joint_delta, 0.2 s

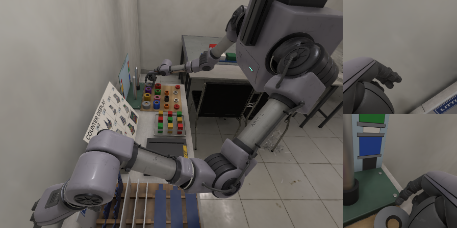R joints 10 31 55 22 -30 47, 493 -588 861, 26 23 -94, 63 -78 -2, 43, tips 15 7 124, 24 86 126, 5 44 74, -11 40 66, -27 38 60. L joints 33 27 88 29 -84 -1, 615 441 1146, 0 -2 -100, -100 1 0, 96, tips 15 12 123, 26 -105 124, 5 -106 125, -16 -106 122, -40 -102 103. Torso joints 625. Base. Camera 402 605 1633, -7 -73 -68, -100 3 7

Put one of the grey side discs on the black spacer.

R502498495498504498487t500510500i499489500m500500500r500500500l500500500 B500500500
